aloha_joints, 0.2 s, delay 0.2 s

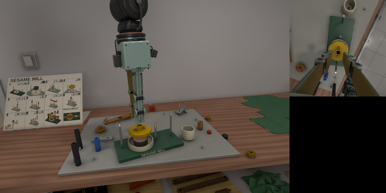R joints 58 31 117 1 32 19, 385 -558 150, 1 0 -100, -97 -23 -1, 37. Torso joints 160. Base. Camera -128 -547 372, 95 -7 -30, -10 -99 -6
[1.006, 0.536, 2.046, 0.009, 0.552, 0.326, 0.21, 0.160, 0.000, 0.000, 0.000]

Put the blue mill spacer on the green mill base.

[0.935, 0.448, 2.156, 0.008, 0.534, 0.398, 0.25, 0.160, 0.000, 0.000, 0.000]
